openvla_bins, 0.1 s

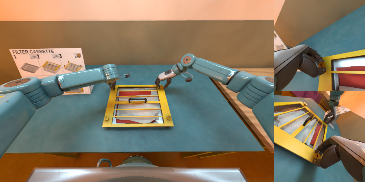R 170 -29 626, 1 64 77, -99 -12 11, 18, tips 15 29 124, 24 61 125, 6 62 126. L -166 -26 624, 0 64 76, 56 63 -53, 17, tips 16 -30 124, 24 -62 125, 7 -62 125. Base. Head 0 50. Camera 520, 0 -64 -76

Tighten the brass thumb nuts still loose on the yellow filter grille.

128 128 128 128 148 152 7 128 129 128 128 128 128 128 127 128 128 128 128 128 147 151 6 128 128 128 128 128 128 128 128 128 128 128 128 128 128
